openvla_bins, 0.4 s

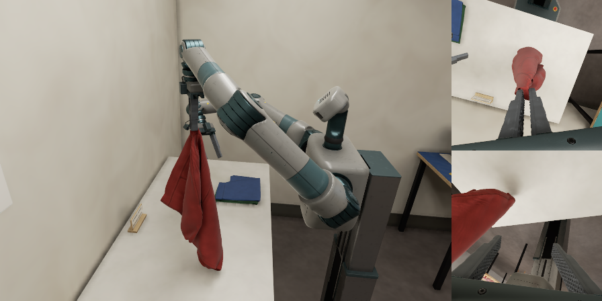R -64 28 1466, 35 92 -18, 63 -8 77, 95. L -115 -87 1100, -3 91 42, 31 41 -86, 10. Base. Camera 1869, 3 -91 -42

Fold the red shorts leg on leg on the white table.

115 136 132 108 153 117 180 133 127 129 127 168 148 12 128 128 128
